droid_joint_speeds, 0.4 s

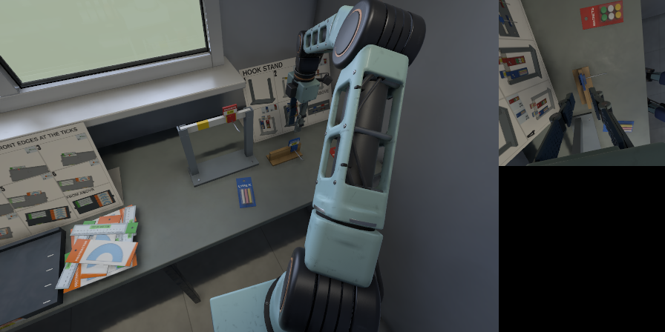R joints 33 50 19 72 -16 62 -112, 598 -222 164, -1 1 -100, -99 -17 0, 35. Torso joints 421. Base. Camera -6 115 732, 61 -17 -77, -26 -96 0

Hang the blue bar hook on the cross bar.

[0.01, 0.15, -0.04, 0.01, -0.03, -0.16, -0.02, 0.75, 0.000, 0.000, 0.000, 0.000]
